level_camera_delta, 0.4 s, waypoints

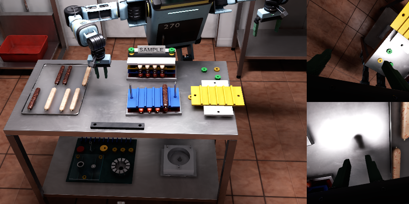R -304 1125 1400, 0 100 0, -100 0 2, 32. L 533 937 1487, 0 100 -1, -96 0 -29, 110. Base. Camera 1228, -2 69 73, 100 3 0

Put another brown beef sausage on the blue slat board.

R365519540501503500500 L500500500 B500500500
